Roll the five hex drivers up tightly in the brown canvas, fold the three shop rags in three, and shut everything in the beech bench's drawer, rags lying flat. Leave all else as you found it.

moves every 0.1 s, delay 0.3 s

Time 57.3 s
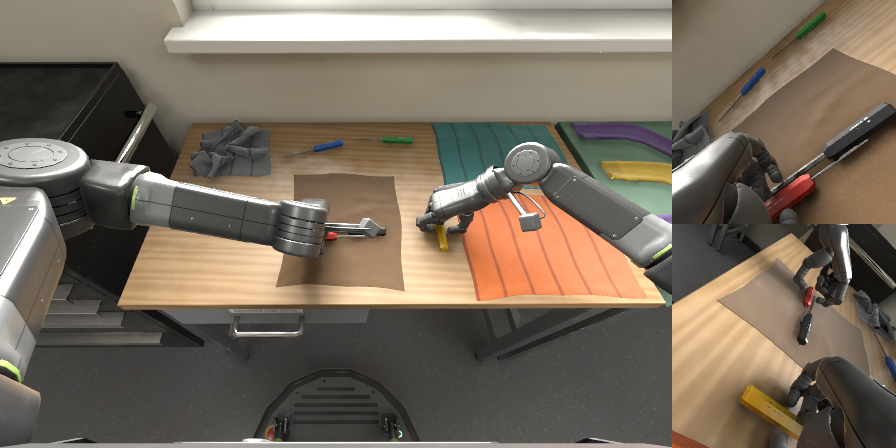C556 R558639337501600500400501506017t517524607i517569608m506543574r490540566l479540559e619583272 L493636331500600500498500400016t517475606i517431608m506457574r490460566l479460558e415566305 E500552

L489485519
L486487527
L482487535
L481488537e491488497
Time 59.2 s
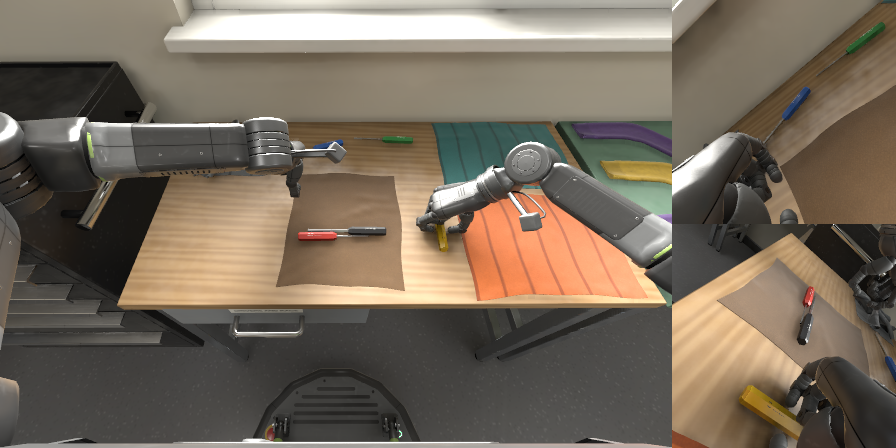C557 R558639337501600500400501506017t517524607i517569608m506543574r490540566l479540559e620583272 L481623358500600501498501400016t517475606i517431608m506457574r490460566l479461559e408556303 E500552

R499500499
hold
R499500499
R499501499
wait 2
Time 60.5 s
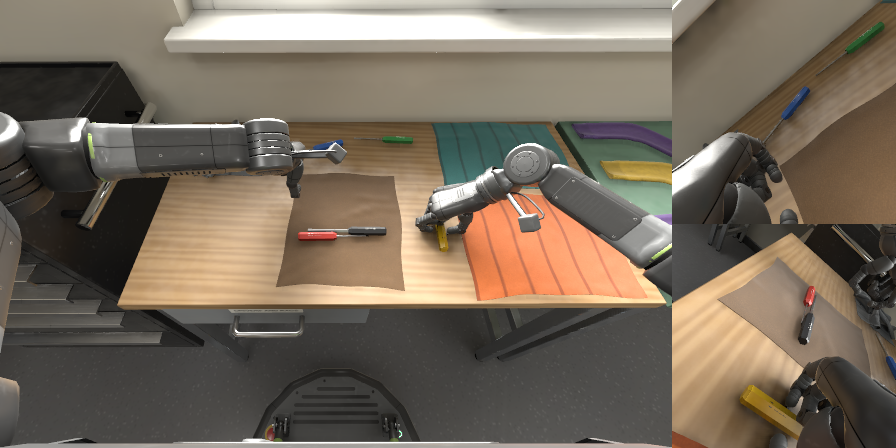C557 R558640337501600500400501506015t517525607i517568607m506543574r490540566l479540559e620583272 L481623358500600501498501400016t517475606i517431608m506457574r490460566l479461559e408556303 E500552

Rt500502500
Rt499497499i500495500
Rt500500499i500498499
Rt500504498i500497498m500500498r500500498l500500499
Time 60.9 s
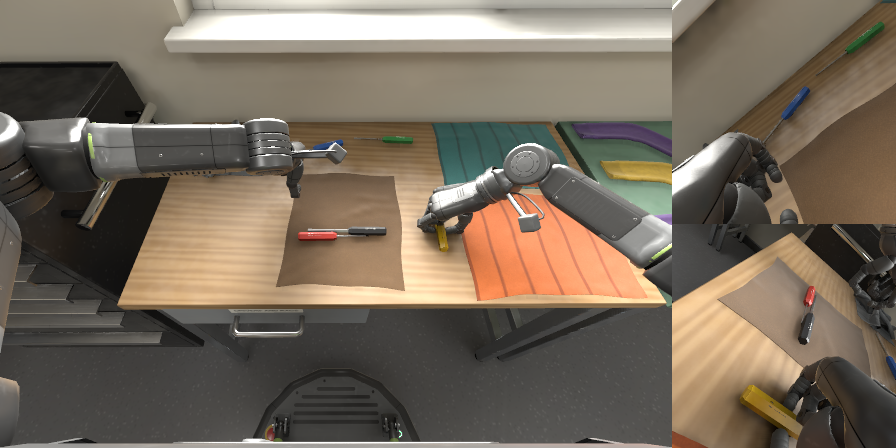C557 R558640337501600500400501506008t517529607i518562608m506543574r490540566l479540559e620583272 L481623358500600501498501400016t517475606i517431608m506457574r490460566l479461559e408556303 E500552

Rt501508497i501495497m500500497r500500497l500500497
Rt501507497i501494497m500500497r500500497
Rt501507497i501492497m500500497r500500497l501500498
R499500499m500500497r500500497l501501498
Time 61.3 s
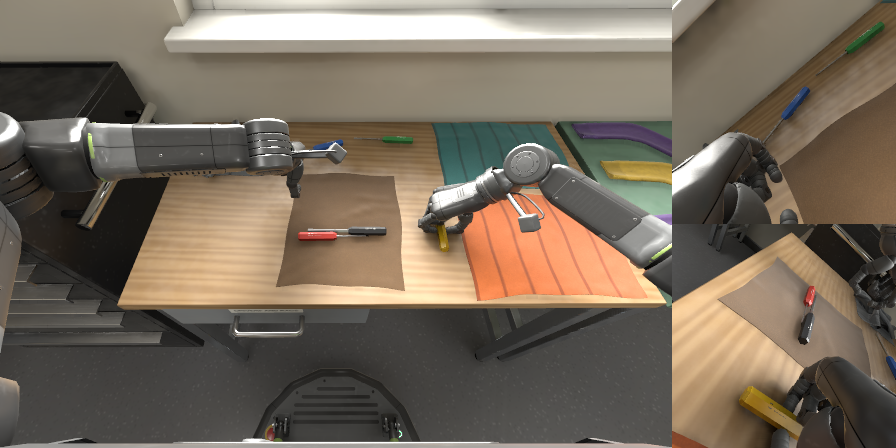C557 R558640337501600500400501506007t517530606i518560607m506543573r490540565l479540559e619583272 L481623358500600501498501400016t517475606i517431608m506457574r490460566l479461559e408556303 E500552

Rt500506498m500500497r500500497l501501498
Rm500500497r500500497l500500498
Rm500500497r500501497l500500498
hold
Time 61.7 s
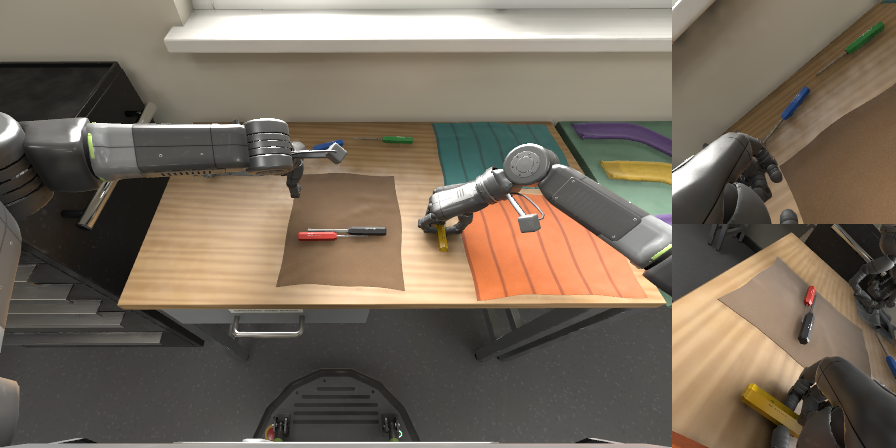C557 R558640337501600500400501506005t518532606i518560607m507543568r490540561l479540555e619583272 L481623358500600501498501400016t517475606i517431608m506457574r490460566l479461559e408556303 E500552

Rm500500497r500501498l500501498
hold
hold
R500498499m500502499r499501499l500501499
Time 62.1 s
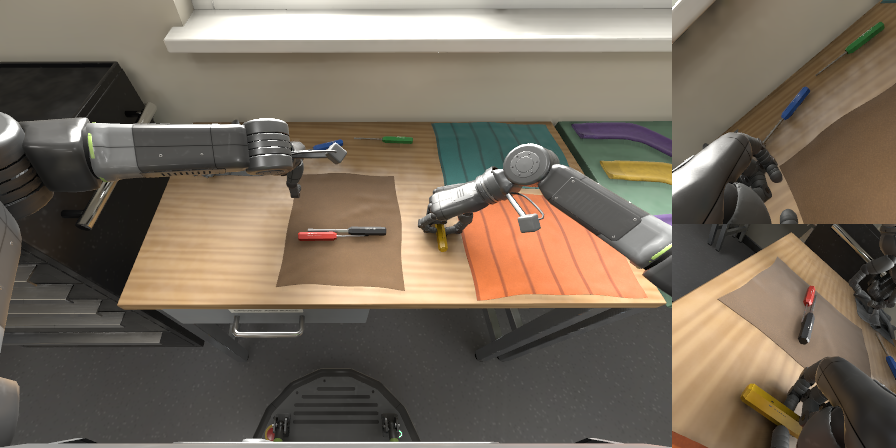C557 R558640337501600500400501506005t518532606i518560607m507543565r490541558l479541553e619583272 L481623358500600501498501400016t517475606i517431608m506457574r490460566l479461559e408556303 E500552

R500497499
R499494500
R499491500
R499489499
R499489499
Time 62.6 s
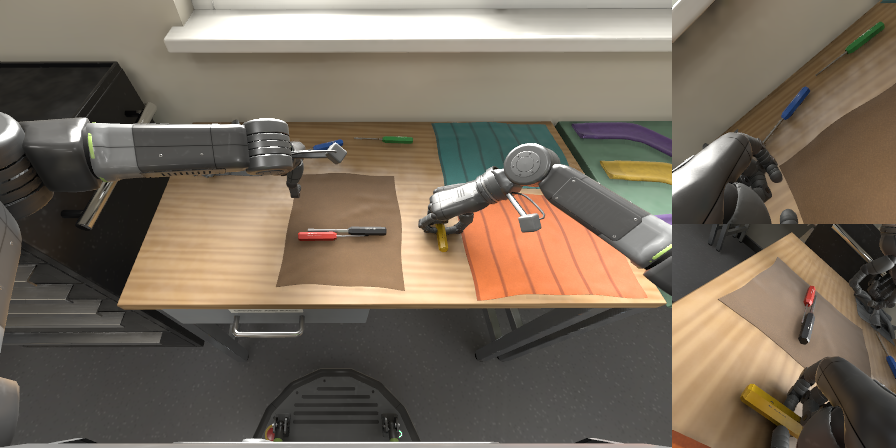C557 R558640336501600500400501506006t518532607i518560607m507545563r490542556l478542551e620583272 L481623358500600500498500400016t517475606i517431608m506457574r490460566l479461559e408556303 E500552

R499490499
R499490500
R499492499
R499494499
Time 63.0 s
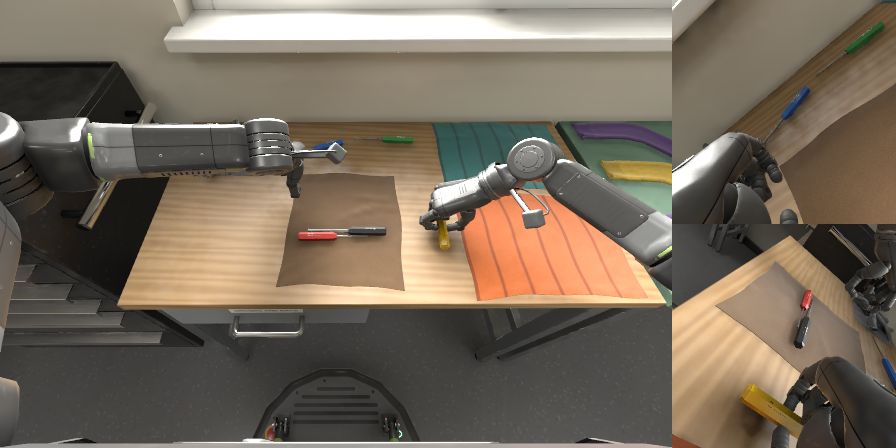C557 R558636336501600500400501506006t518532607i518560607m507545563r490542556l478542551e620581272 L481623357500600501498501400016t517475606i517431608m506457574r490460566l479461559e408556303 E500552

hold
hold
hold
R499498499 L499498499
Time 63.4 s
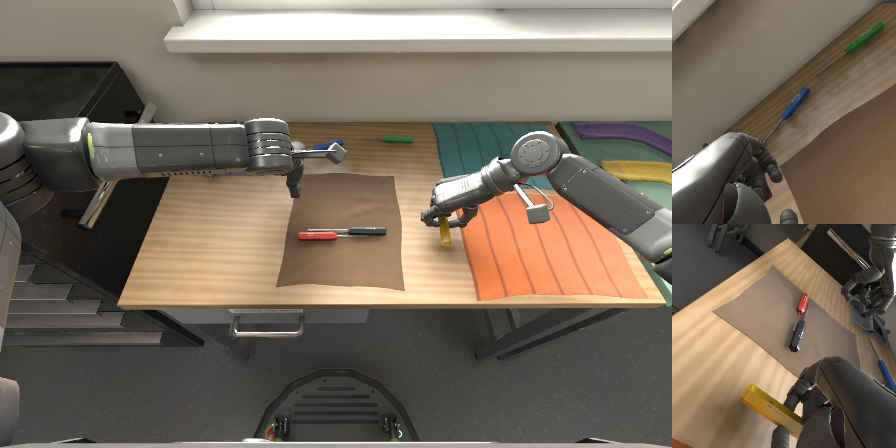C557 R558633336501600500400501506006t518532607i518560607m507545563r490542556l478542551e620581272 L481623358500600501498501400016t517475606i517431608m506457574r490460566l479461559e408556303 E500552

Re501502501 Le500502501
R500497499e502505502 Le499504502
Re503508503 Le498507503
Re504510503 L499497500e497508504
R499498499e505512504 Le496510505
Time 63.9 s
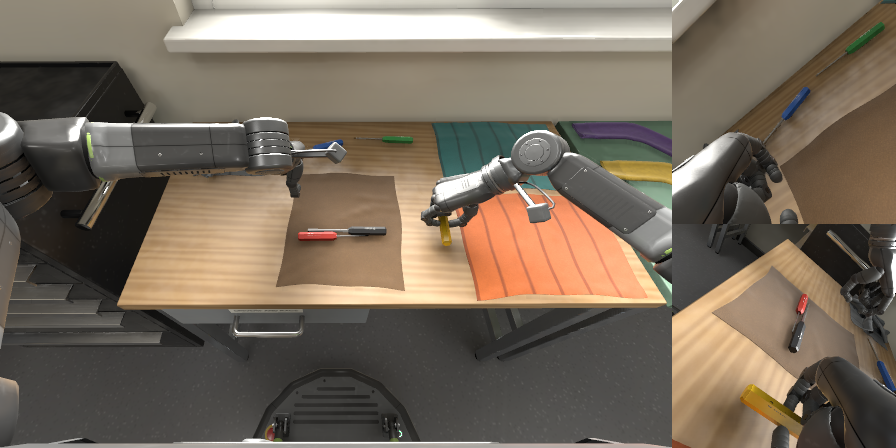C557 R558632336501600500400501506006t518532607i518560607m507545563r490542556l478542551e621581272 L481622357500600500498500400016t517475606i517431608m506457574r490460566l479461559e408555303 E500552

Re505513504 Le496511505
Re504515505 Le497512505
Re504514505 Le497512505
R500499499e504513505 L500499499e498511505
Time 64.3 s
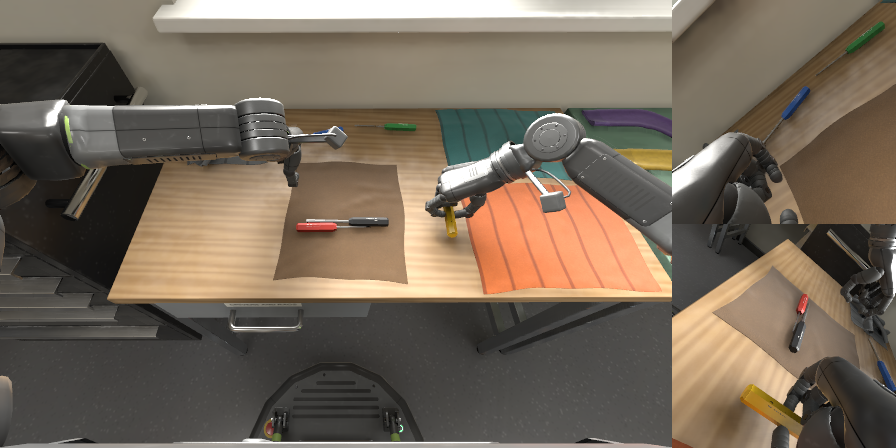C558 R558625333501600500400501506006t518532607i518560607m507545563r490542556l478542551e623577269 L481615354500600501498501400016t517475606i517431608m506457574r490460566l479461559e407551301 E500552

R499499500e503512505 Le498510505
R499500499e502510504 Le499508504
Re501507503 L499500499
hold
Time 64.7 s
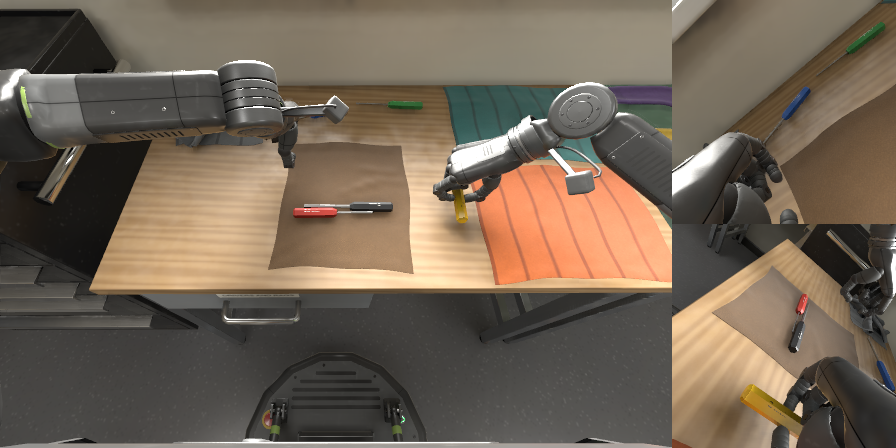C561 R558615328501600500400501506006t518532607i518560607m507545563r490542556l478542551e625573266 L481605349500600501498501400016t517475606i517431608m506457574r490460566l479461559e405547298 E500552

hold
L499499499
hold
hold
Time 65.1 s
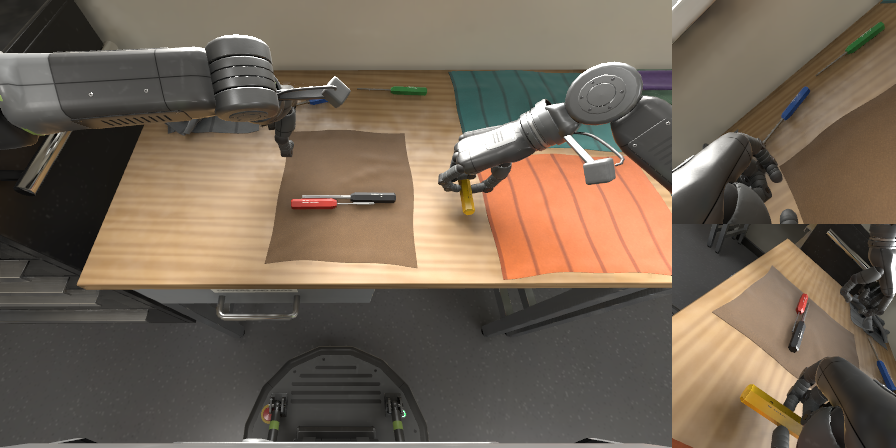C562 R558610325501600500400501506006t518532607i518560607m507545563r490542556l478542551e625571264 L481601346500600501498501400016t517475606i517431608m506457574r490460566l479461559e404544296 E500552

L500501504499499500500
L502501509499497500500
L504503517500496500500
L506504525500494500500
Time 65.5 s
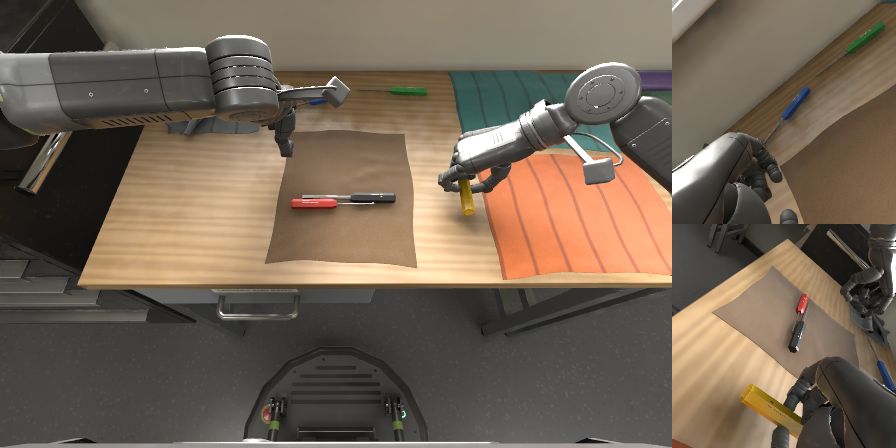C562 R558611325501600500400501506006t518532607i518560607m507545563r490542556l478542551e625571264 L481601347500600500498500400016t517475606i517431608m506457574r490460566l479461559e405544297 E500552

L507506533500492500500
L509507538500491500500
L510508541501490500500e535505513
L510507542501490500500e538504512
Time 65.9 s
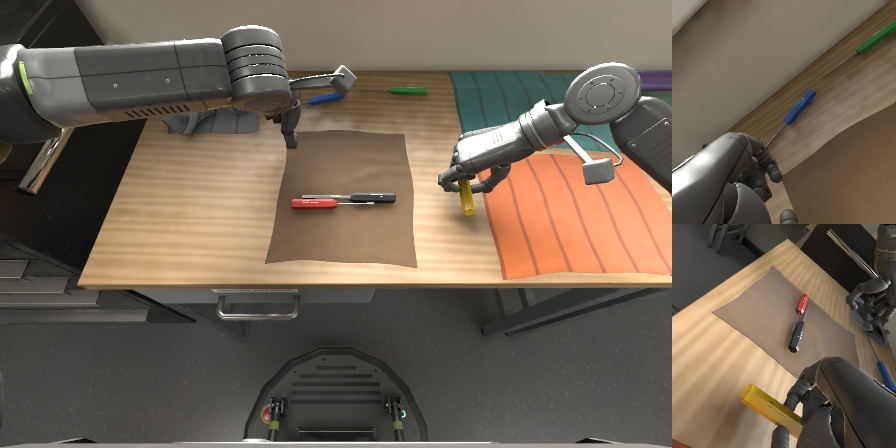C562 R558611325501600500400501506006t518532607i518560607m507545563r490542556l478542551e625571264 L483603356500600499505499400016t517475606i517431608m506457574r490460566l479461559e412546300 E500552

L509507542501490500500e541507511
L509507541501490500500e544509509
L508506536501491500500
L506504530501493500500
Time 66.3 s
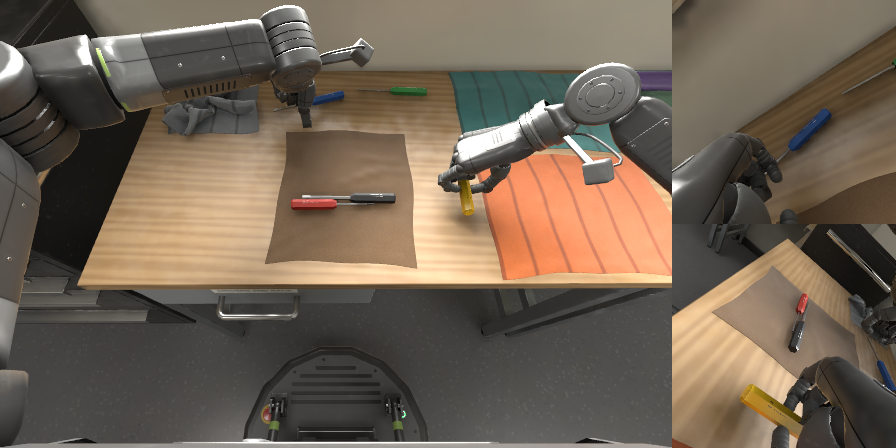C562 R558611325501600500400501506006t518532607i518560607m507545563r490542556l478542551e625571264 L487606371500600499518499402016t517475606i517431608m506457574r490460566l479461559e424548304 E500552

L504503521501495500500
L502502513501497500500
hold
L499499501
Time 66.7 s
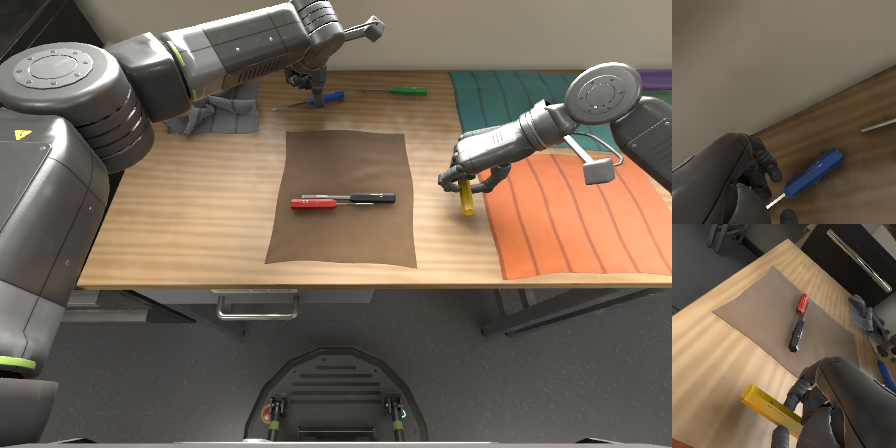C562 R558611325501600500400501506006t518532607i518560607m507545563r490542556l478542551e625571264 L490609388500600498531498405016t517475606i517431608m506457574r490460566l479461559e444552307 E500552

hold
Rt499506496r500501499
hold
L499500499
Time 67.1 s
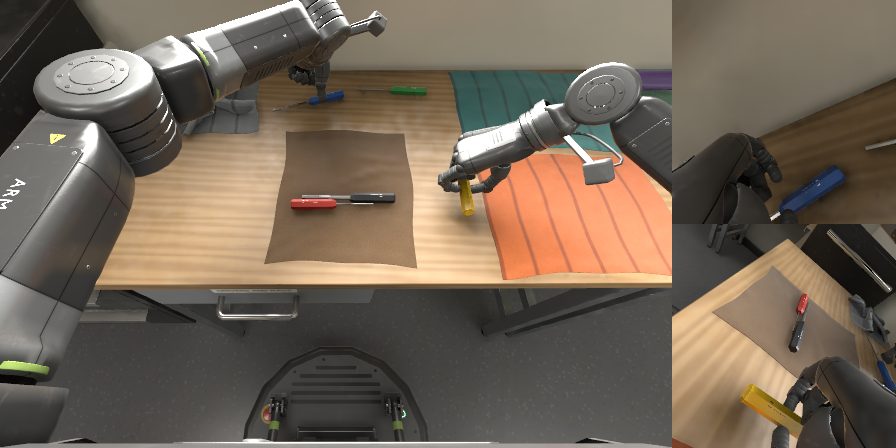C562 R558611325501600500400501506006t518532607i518560607m507545563r490542556l478542551e625571264 L491610390500600499533499405016t517475606i517431608m506457574r490460566l479461559e446552307 E500552

L499501499
L500504498
L500506498
L499508498
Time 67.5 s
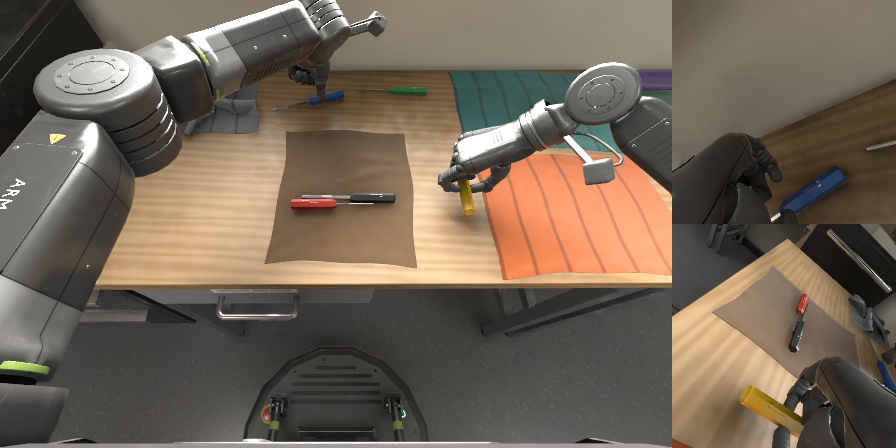C562 R558611325501600500400501506006t517532606i518560608m507545563r490543556l478542551e625571264 L491610390500600499533499405016t517475606i517431608m506457574r490460566l479461559e446553307 E500552

L499509498
L499508498
L500506499
L500504499
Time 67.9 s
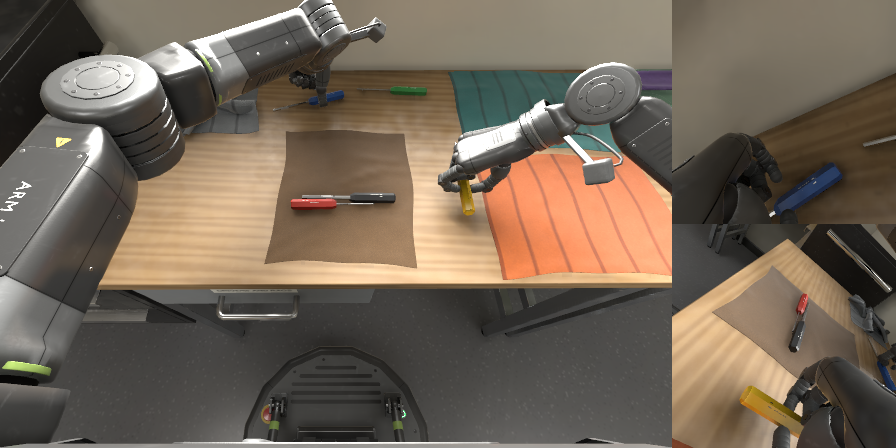C562 R558611325501600500400501506006t517532606i518560608m507545563r490543556l478542551e625571264 L491612390500600499533499405016t517475606i517431608m506457574r490460566l479461559e447554307 E500552

L499503499
hold
hold
hold
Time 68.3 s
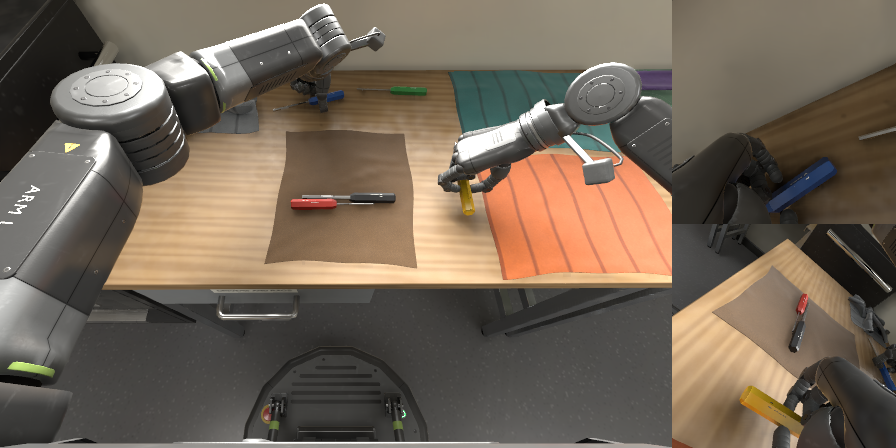C562 R558611325501600500400501506006t517532606i518560608m507545563r490543556l478542551e625571264 L491616390500600499533499405016t517475606i517431608m506457574r490460566l479461559e447556307 E500552

hold
hold
L499498499
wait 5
L499500498
hold
L499501499
hold
L499500499
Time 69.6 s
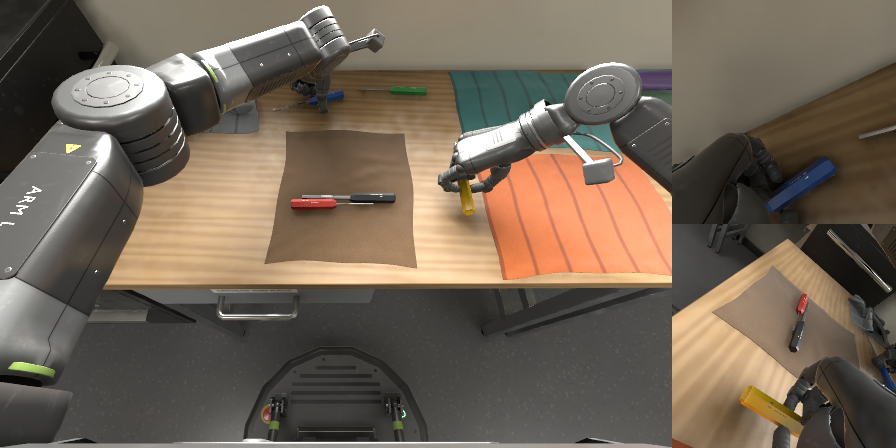C562 R558611325501600500400501506006t517532606i518560608m507545563r490543556l478542551e625571264 L491616390500600499533499405016t517475606i517431608m506457574r490460566l479461559e447556307 E500552

hold
hold
Lt500495500i500505500
hold
Li500505500
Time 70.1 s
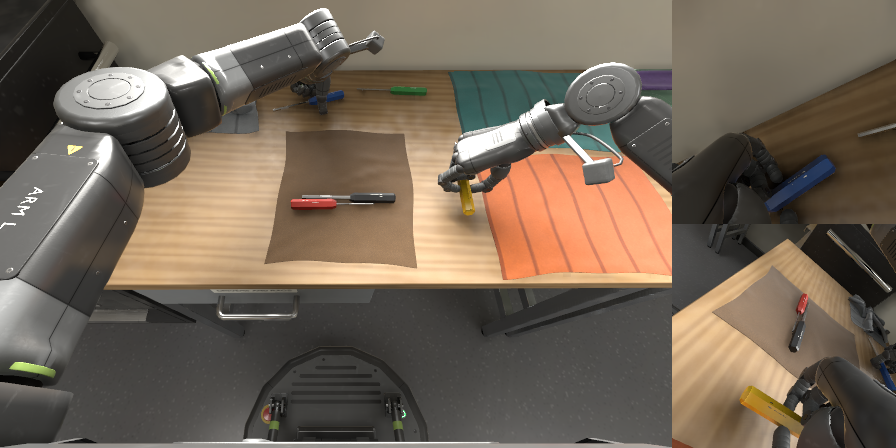C562 R558611325501600500400501506006t517532606i518560608m507545563r490543556l478542551e625571264 L491617390500600499533499405016t517475606i517431608m506457574r490460566l479461559e447556307 E500552

Li500505500
Lt500499500i500505500
Lt500498500i500505500
Lt500500499i500501499
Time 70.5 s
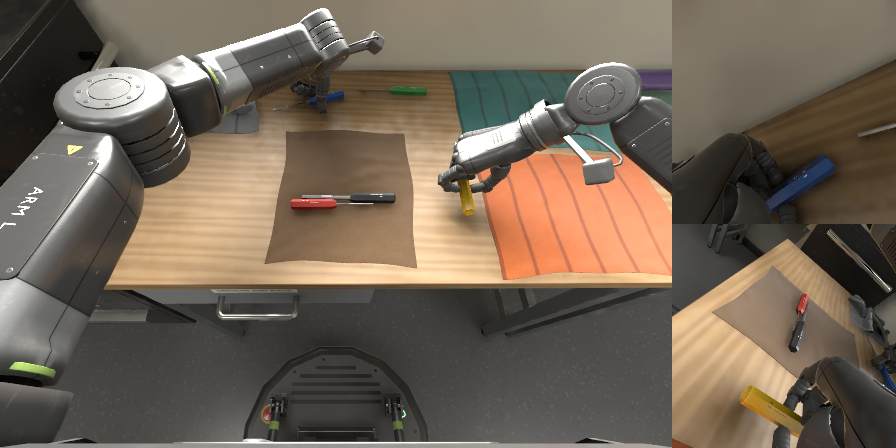C562 R558611325501600500400501506006t517532606i518560608m507545563r490543556l478542551e625571264 L491617390500600499533499405008t517470606i518437608m506457574r490460566l479461559e447556307 E500552

L500500499t501497498i501504497m500500498r500500498l500499498
L500501499t501494497i501506496m500500497r500500497l501500497
Lm500500497r500500497l501499497
L499500498t500493498i501507498m500500497r500500497l501499497
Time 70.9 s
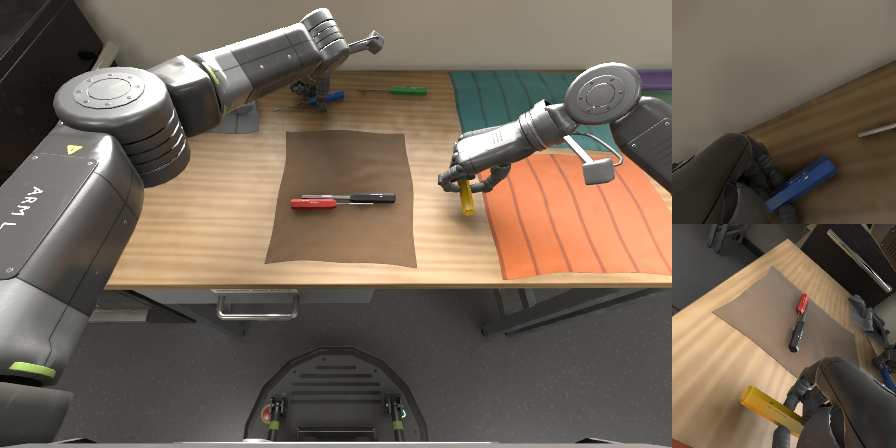C562 R558611325501600500400501506006t517532606i518560608m507545563r490543556l478542551e625571264 L491617390500600499533499405007t517470606i518439607m506457573r490460565l478461559e447557307 E500552

L499501498m500500497r500500497
Li501507498m500500497r500500497l500500498
Lm500500497r500500497l500500498
Lm500500497l500500498
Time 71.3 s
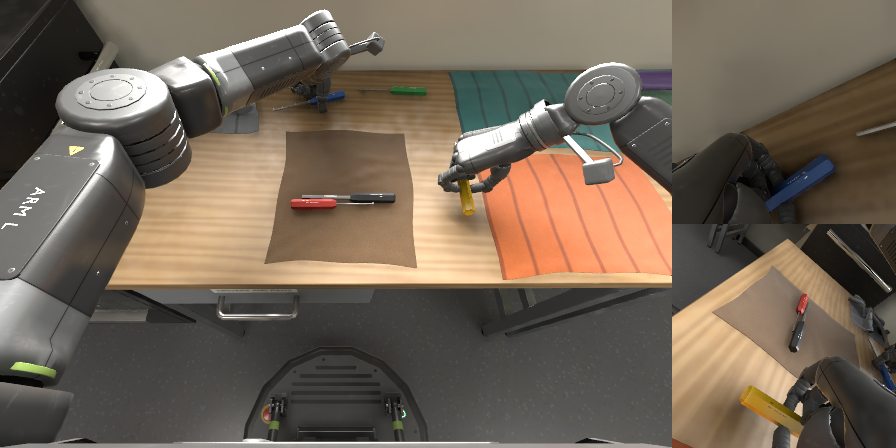C562 R558611325501600500400501506006t517532606i518560608m507545563r490543556l478542551e625571264 L491617390500600499533499405005t518468606i518440607m506457569r490460561l479460555e447557307 E500552

Lm500500497r500499497l500499498
hold
Lm500499498l500499499
Lr499499499l500499499
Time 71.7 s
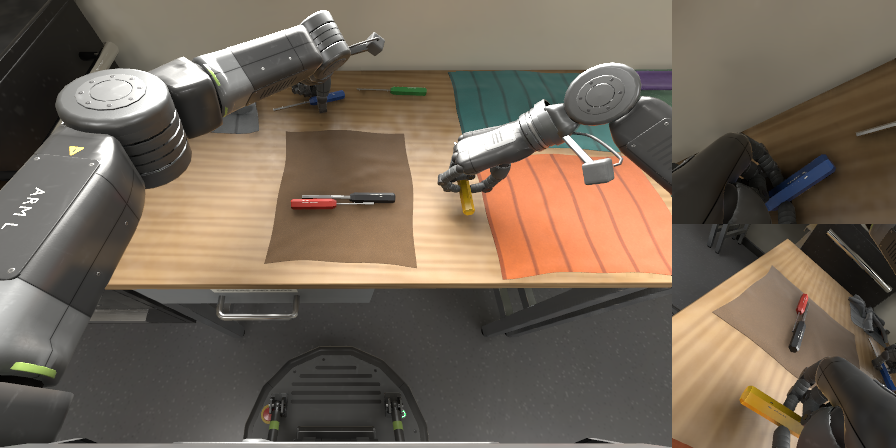C562 R558611325501600500400501506006t517532606i518560608m507545563r490543556l478542551e625571264 L491617390500600499533499405004t518468606i518440607m506457566r490460559l479460553e447557307 E500552

L499499499
hold
L498497499
L498495499
L499491499
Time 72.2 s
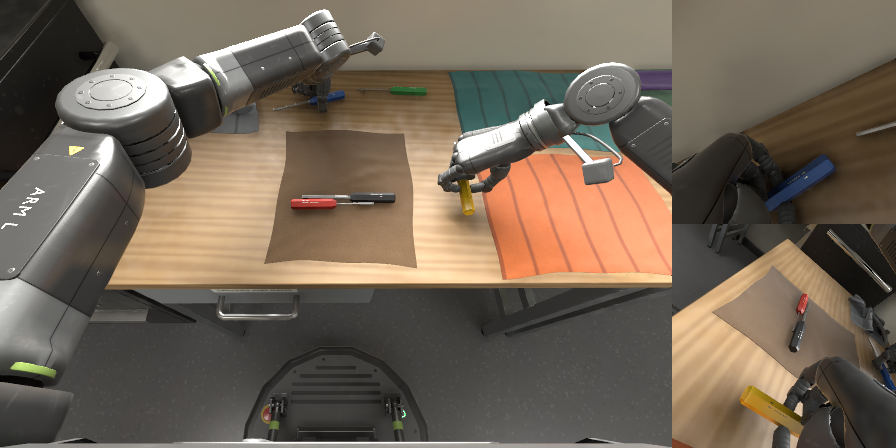C562 R558611325501600500400501506006t517532606i518560608m507545563r490543556l478542551e625571264 L491617390500600499533499405005t518468606i518440607m506456563r490458556l478458551e447557307 E500552

L500488498
L500486495
L500485492
L502484486t501493496m500499499r500499499
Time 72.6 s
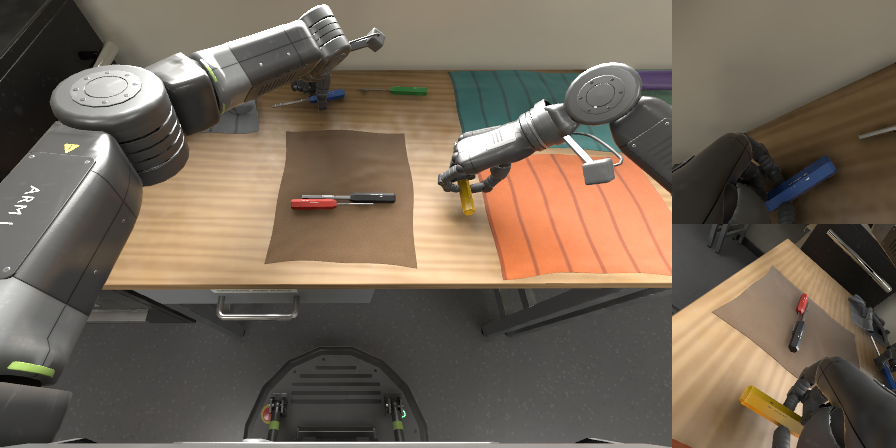C562 R558611325501600500400501506006t517532606i518560608m507545563r490543556l478542551e625571264 L491614390500600499533499405005t517468607i518440607m506456563r490458556l478458551e447555307 E500552

L505484479500501500500
L507488471500503500500
L509492464500505499500e480493499
L511496459500506499500e480494498
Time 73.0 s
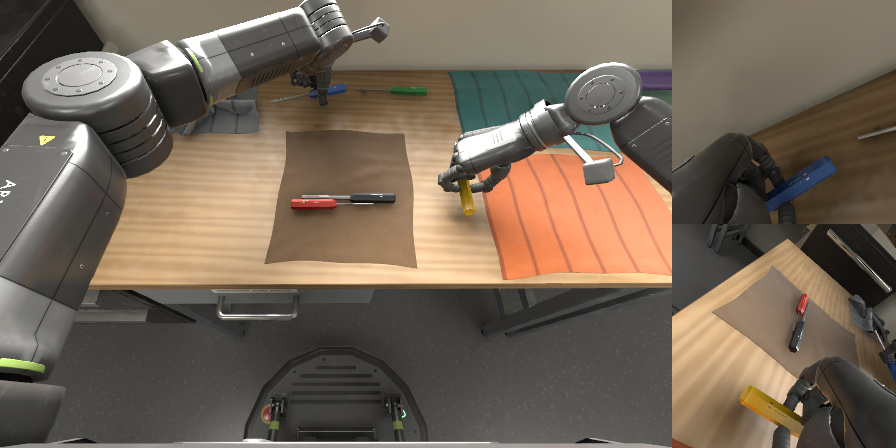C562 R558611325501600500400501506006t517532606i518560608m507545563r490543556l478542551e625571264 L493609384500600499532500405005t518468607i518440607m506455563r490457556l478458551e442552307 E500552

L512498457500506500500e485497498
L513501455499506500500e489499499
L513501455499506500500
L513501454499507500500
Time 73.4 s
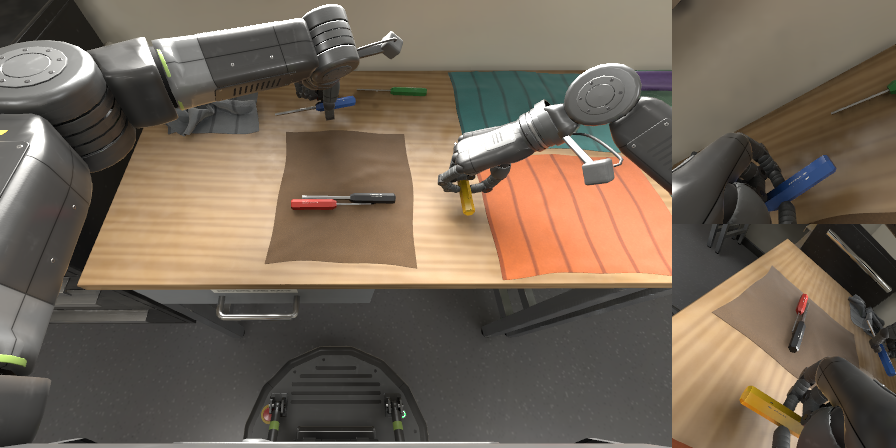C562 R558611325501600500400501506006t517532606i518560608m507545563r490543556l478542551e625571264 L497607368500600500524500403005t518468606i518440607m506455562r490457556l478458551e433550306 E500552

L512500454500507500500
L512500454500507500500e498499499
L513500454499507500500e503498500
L513500455499506500500e505500501
